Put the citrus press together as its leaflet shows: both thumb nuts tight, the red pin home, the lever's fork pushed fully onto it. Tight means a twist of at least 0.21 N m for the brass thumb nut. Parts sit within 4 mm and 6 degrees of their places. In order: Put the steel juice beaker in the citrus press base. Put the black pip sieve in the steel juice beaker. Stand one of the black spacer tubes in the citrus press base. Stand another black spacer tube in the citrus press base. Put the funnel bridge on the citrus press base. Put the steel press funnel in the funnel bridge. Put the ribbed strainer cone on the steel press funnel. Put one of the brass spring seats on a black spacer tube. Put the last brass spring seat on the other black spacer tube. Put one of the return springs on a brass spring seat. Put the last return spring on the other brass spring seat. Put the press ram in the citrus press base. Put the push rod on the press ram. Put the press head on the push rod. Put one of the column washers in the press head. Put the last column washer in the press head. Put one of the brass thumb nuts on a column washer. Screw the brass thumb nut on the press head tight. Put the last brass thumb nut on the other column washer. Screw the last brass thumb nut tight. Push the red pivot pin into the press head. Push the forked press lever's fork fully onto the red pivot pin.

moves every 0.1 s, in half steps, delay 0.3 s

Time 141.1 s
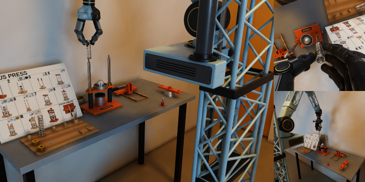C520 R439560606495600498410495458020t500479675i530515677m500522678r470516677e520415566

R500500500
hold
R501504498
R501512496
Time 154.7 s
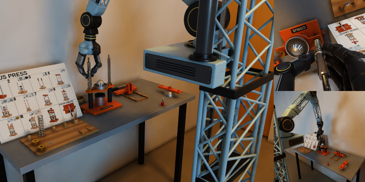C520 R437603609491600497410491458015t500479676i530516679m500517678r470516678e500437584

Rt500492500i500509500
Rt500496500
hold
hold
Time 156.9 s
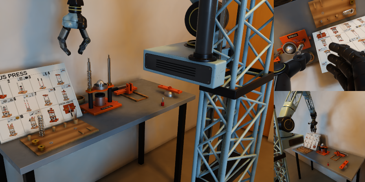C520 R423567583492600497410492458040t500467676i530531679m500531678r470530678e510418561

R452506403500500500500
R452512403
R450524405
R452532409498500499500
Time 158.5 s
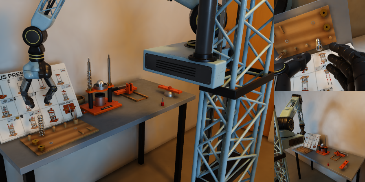C520 R396614530496600498410495458040t500467676i530531679m500531678r470530678e468449537

hold
hold
R499522502
R497544500
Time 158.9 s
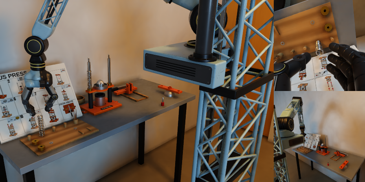C520 R396621530495600498410495458040t500467676i530531679m500531678r470530678e463455537

R500552500
R500540500
R500520500
hold
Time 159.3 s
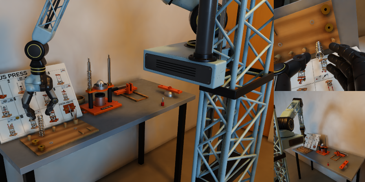C520 R396627530496600498410495458040t500467676i530531679m500531678r470530678e461459537

hold
R502500501
Rt500502500i500497500m500498500r500498500
Rt500506500i500494500m500494500r500494500
Rt500509500i500490500m500491500r500491500
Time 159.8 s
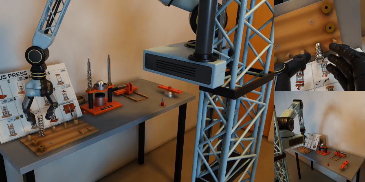C520 R396631530495600498410495458040t500467676i530531679m500531678r470530678e459462537

Rt500511500i500493500m500489500r500489500
Rt500505500i500494500m500494500r500494500
Rt500505500i500495500m500494500r500495500
Rt500502499i500498499m500498499r500500499
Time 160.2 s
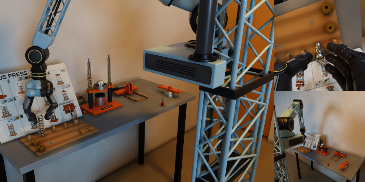C520 R396631530495600498410495458028t500473676i530524679m500525678r470524678e459462537

Rt500505498i500498499m500497499r500499499
Ri500498499m500497498r500499499
Rt500506498i500497499m500495498r500497499
Rm500494498
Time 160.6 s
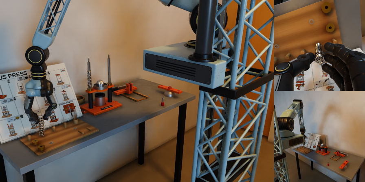C520 R396631530495600498410495458021t500477676i530519678m500521679r470519678e459462537

Rr500498500
Rt500504499
R501494498
R501474498
R500450500
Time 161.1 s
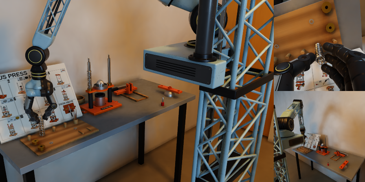C520 R396631530495600498410495458020t500479675i530516677m500522678r470516677e459463537

R502430501
R502420501
R505408504
R510400510
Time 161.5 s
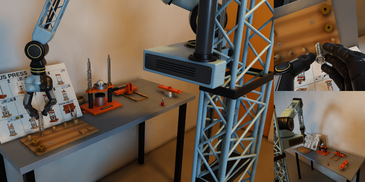C520 R396624530495600498410494458020t500479675i530516677m500522678r470516677e461458537

R531404525
R549418541e563430516
R563432553e564436521
R569442558e565442530
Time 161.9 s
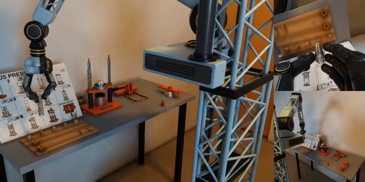C520 R398604531495600498410494458020t500479675i530516677m500522678r470516677e471445538

R574452561
R576456565
R576460565
R575462567
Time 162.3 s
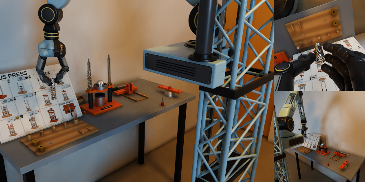C520 R411590542494600498410494458020t500479675i530516677m500522678r470516677e485431542

R572462572
R568462576
R563462580
R559460582501500498500
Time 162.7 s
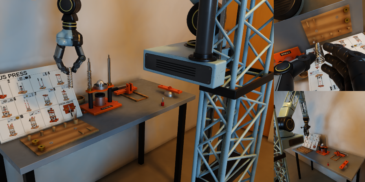C520 R427581556494600498410494458020t500479675i530516677m500522678r470516677e500421549

R554460586
R550462588
R546464590
R542464592
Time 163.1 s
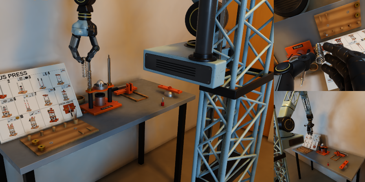C520 R441573574495600498410494457020t500479675i530516677m500522678r470516677e514414555

R538464594
R534464596
R532464595
R531464597
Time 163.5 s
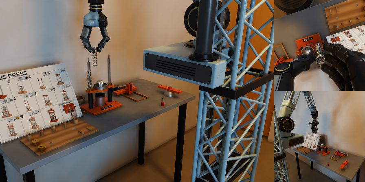C520 R451565593495600498410494457020t500479675i530516677m500522678r470516677e524411560

R532464595
R531466594
R527470579
R521478560
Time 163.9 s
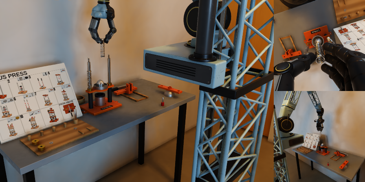C520 R458557614495600497410494458020t500479675i530516677m500522678r470516677e531410565

R511488533
hold
hold
hold
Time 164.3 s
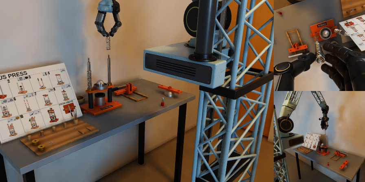C520 R463551629495600497410495458020t500479675i530516677m500522678r470516677e535411569

R502516501
R505532504
R505536504
R502530501
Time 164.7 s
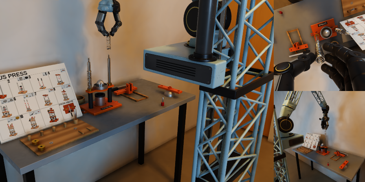C520 R463551630495600498410495458020t500479675i530516677m500522678r470516677e535411570

R500526500
R500524500
R500516500
hold
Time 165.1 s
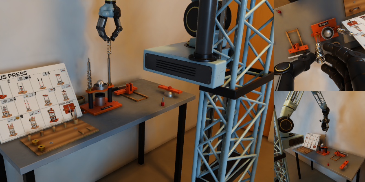C520 R464559630495600498410495458020t500479675i530516677m500522678r470516677e533413573

hold
hold
R506502505496500509500
R511504508491500516500
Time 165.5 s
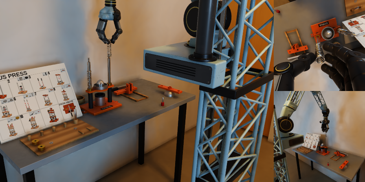C520 R464561630495600498410495458020t500479675i530516677m500522678r470516677e531414575

R518504513489500519500
R515506511490498517500
R509508504493500513500
R504508501496500505500m500493498
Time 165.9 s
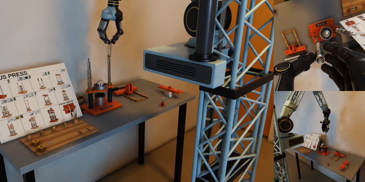C520 R465562631488599494410487458020t500479675i530516677m500522678r470516677e535414577

R500508500
R498508499
R497508498501500496500
R492504497504500491500
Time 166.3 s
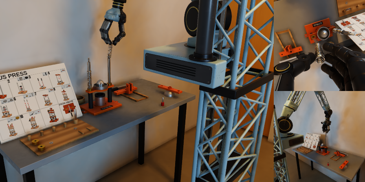C520 R467564632481598489412479458020t500479675i530516677m500522678r470516677e540415581

R486504495507500487500
R486502492508500486500
R487504493507500487500
R489506495505500489500
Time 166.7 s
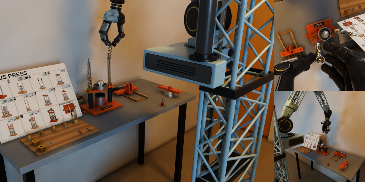C520 R465565631486599491411483458020t500479676i530516677m500522678r470516677e537416582

R495504496503500492500
hold
hold
hold
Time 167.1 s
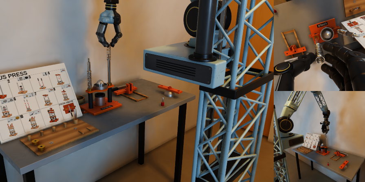C520 R463566630494600495410493457020t500479676i530516677m500522678r470516677e530416579

R498528499
R498556499
R498574499501500498500e463532527
R497576500e462534529
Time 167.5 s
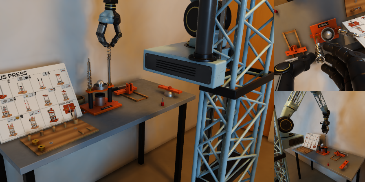C520 R463567630495600496410493457020t500479676i530516677m500522678r470516677e530416578

R500582500e463538535
R502586501
R500578500
R500562500
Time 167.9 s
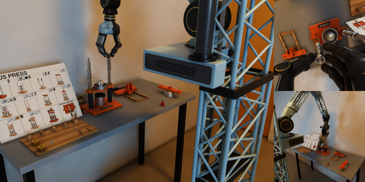C520 R463583630496600496410494457020t500479676i530516677m500521678r470516677e523423584

R502542501
R502526501
R500512500
hold
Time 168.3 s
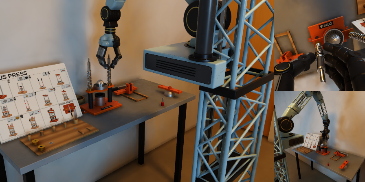C520 R463598630496600496410494457020t500479676i530516677m500521678r470516677e516431592

hold
Rt500502500m500496499
Rt500499500m500499500
Ri500501500m500501500r500501500
hold
Rt500499500i500502500m500501500r500502500
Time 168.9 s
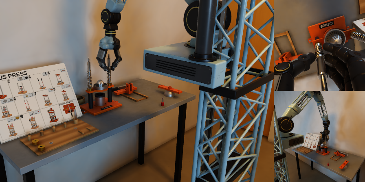C520 R463600630496600496410494457021t500478676i530516677m500522679r470516677e515433593

Ri500502500m500501500r500502500
Rt500494500i500506500m500505500r500506500
Rt500491500i500510501m500508500r500511501
Rt500491500i500511501r500511501
hold
Rr500504500
Ri500502500r500502500
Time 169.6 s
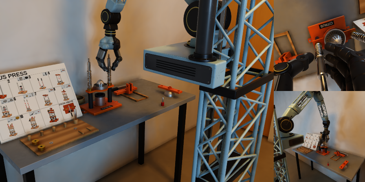C520 R463600630496600496410494457030t500473676i530522677m500527679r470522677e515433594

hold
Rr500501500
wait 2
R500470500t500497500i500504500m500503499r500503500
R500436500t500494500i500506500m500506499r500506500
R501414498i500506500
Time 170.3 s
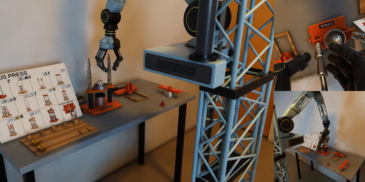C520 R463600630496600496410494457041t500467676i530530678m500531679r470530678e515433594

R501412498
R500410500
R505412504
R534428515498496499500
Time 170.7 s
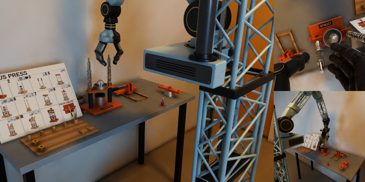C520 R463589630495600496410494457049t500463676i530535678m500535678r470535678e520427588

R568452529498492499500
R592476540500490500500
R602490544500490500500
R603496545501490498500
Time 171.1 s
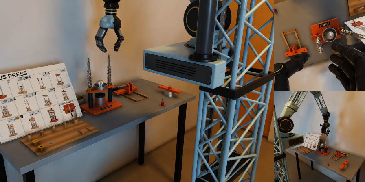C520 R466571631496600496410494456052t500462676i530537678m500537678r470536678e529418580

R603498545501490498500
R603498545501490498500
R604498544501490498500e540496507
R603500545501488498500
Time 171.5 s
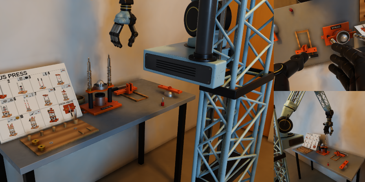C520 R487568640496600496414494450052t500461676i530537678m500537678r470536678e541414581

R602502544501488498500
R603506545501490498500
R603510545501490498500
R600518543501490498500
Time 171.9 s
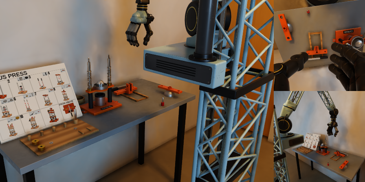C520 R509567649496600497418495442052t500461676i530537678m500537678r470536678e551413582

R598526542501490498500
R597538540501490498500
R591552539503492500500
R577570534503492500500
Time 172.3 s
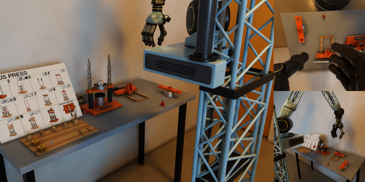C520 R531569659497600497423495436052t500461676i530537678m500537678r470536678e560415587

R562584527501494498500
R541598518501496498500
R525606510
R509608504
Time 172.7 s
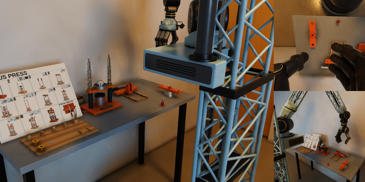C520 R550581667497600497428496431052t500461676i530537678m500537678r470536678e569421598

R502610501
R498612499e480572565
R498608499
R498592499
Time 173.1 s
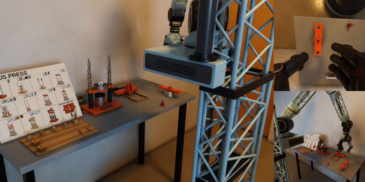C520 R557603669497600497429495429052t500461676i530537678m500537678r470536678e572434613

R498568499
R498536499
R498512499
hold
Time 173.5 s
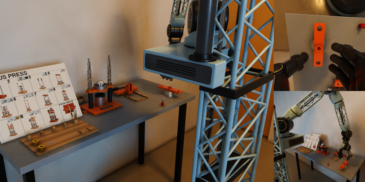C520 R557626669497600497429496429052t500461676i530537678m500537678r470536678e570450626

hold
R496518502500498500500
R493538503
R494550501
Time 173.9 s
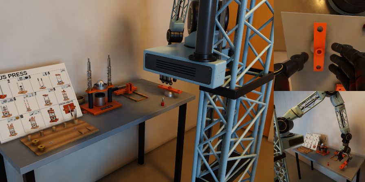C520 R557630669497600497429496429052t500461676i530537678m500537678r470536678e569454628

R497548500
R500540500
R500532500
R500518500
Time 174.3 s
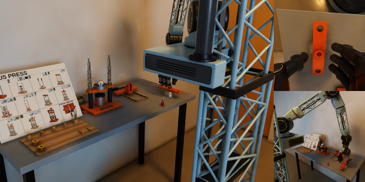C520 R556637670497600497430496429052t500461676i530537678m500537678r470536678e568459632

hold
hold
hold
hold
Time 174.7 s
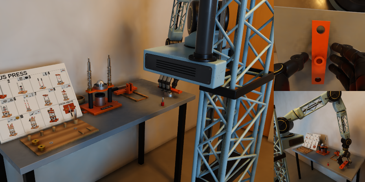C520 R556644670497600497430496429052t500461676i530537678m500537678r470536678e568465635

Rt500504500i500497500m500497500r500496500
Rt500507500i500493500m500494500r500493500
Rt500510500i500490500m500490500r500490500
Rt500507500i500489500m500489500r500495500
Rt500505500i500495500m500496500r500495500
Rt500505500i500496500m500496500r500495500
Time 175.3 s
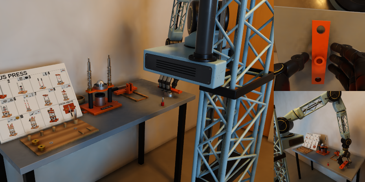C520 R556644670497600497430496429048t500464676i530534678m500535678r470533678e568465635

Rt500504499i500499500m500499500r500498500
Rt500509497i500496499m500497499r500497499
Rt500513495i500494498m500494498r500494498
Rt500514495i500493497
Rt500514496i500492498m500493498r500492498
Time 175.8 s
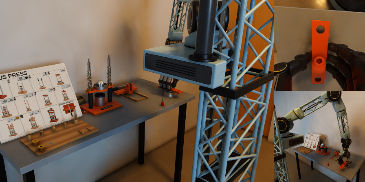C520 R556644670497600497430496429032t500471676i530526678m500527678r470527678e568465635

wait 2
R498476499
R498452499
R500430500
R501416498
R500400500e502424450
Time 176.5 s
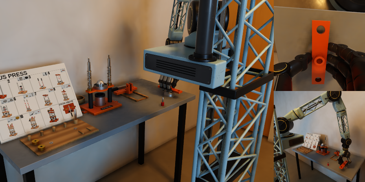C520 R556643670497600497430496429031t500472676i530526678m500526678r470526678e568464634

R500390500
R498388499
R500388500
R501388498
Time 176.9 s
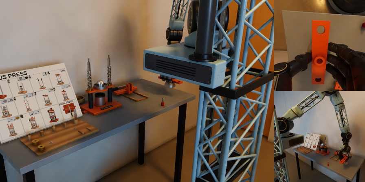C520 R556625670497600498430496429031t500472676i530526678m500526678r470526678e569450626

R498388499
R492390497500502500500
R485390494500506500500
R472394484497512500500
